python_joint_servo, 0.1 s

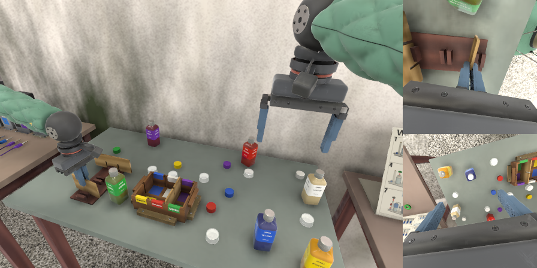R joints 10 118 12 114 124 -97 27, 523 -523 342, 0 0 -100, 0 100 0, 110. L joints 114 39 -107 133 -78 76 -9, 525 69 62, 1 0 -100, -99 14 -1, 4. Torso joints 459. Camera 135 -451 556, 83 24 -50, 29 -96 2
right.servo_j([0.170, 2.059, 0.207, 1.993, 2.171, -1.692, 0.469])
right.gripper.move(0.110)
left.servo_j([1.996, 0.688, -1.869, 2.325, -1.355, 1.335, -0.150])
left.gripper.move(0.004)
torso.move(0.459)

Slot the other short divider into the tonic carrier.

left.servo_j([2.007, 0.691, -1.854, 2.322, -1.333, 1.347, -0.156])
left.gripper.move(0.000)
